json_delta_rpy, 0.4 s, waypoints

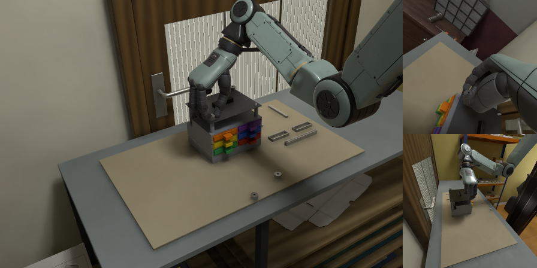R 557 232 161, 0 0 -100, -20 98 0, 7, tips 20 43 148, 30 69 149, 8 70 149, -13 52 68. Base. Camera -287 491 654, 82 -22 -53, -29 -95 -6

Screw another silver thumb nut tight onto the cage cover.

{"arm": {"position": {"x": -0.2, "y": 1.1, "z": -0.2}, "rotation": {"roll": -0.8, "pitch": -0.6, "yaw": -25.6}, "grip": 0.00, "thumb": {"thumb_x": 2.8, "thumb_y": 17.2, "thumb_z": -6.1}, "index": {"index_x": -1.9, "index_y": -9.6, "index_z": -3.6}, "middle": {"middle_x": -0.4, "middle_y": -7.4, "middle_z": -3.0}, "ring": {"ring_x": 0.0, "ring_y": -0.7, "ring_z": -0.1}}, "base": {"forward": -0.1, "left": 0.0, "turn_left": 0.0}}
